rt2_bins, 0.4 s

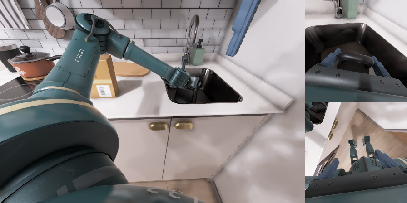R 287 27 289, 0 0 -100, 0 -100 0, 110. L 627 277 33, 88 12 -46, 13 -99 -1, 91. Camera 93 58 325, 58 53 -63, 67 -74 0

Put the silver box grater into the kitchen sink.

0 128 128 128 128 128 128 0 128 128 122 128 128 128 66
